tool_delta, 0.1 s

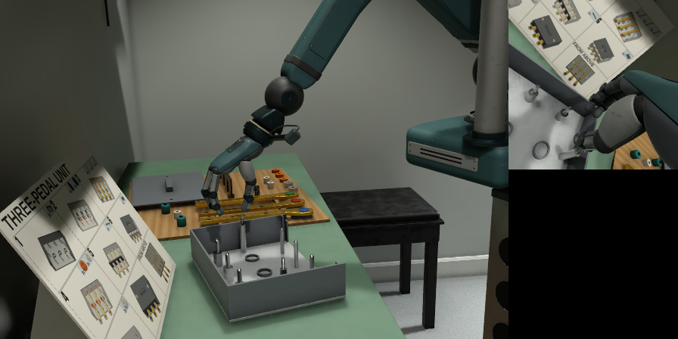R -59 362 1051, -1 100 -1, -98 -2 -22, 34, tips 15 22 125, 24 72 125, 6 72 125. Base. Camera 1261, -1 27 96, 100 4 0

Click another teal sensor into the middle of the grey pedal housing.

R444516502500499510499t500500500i500500500m500500500 B500500500
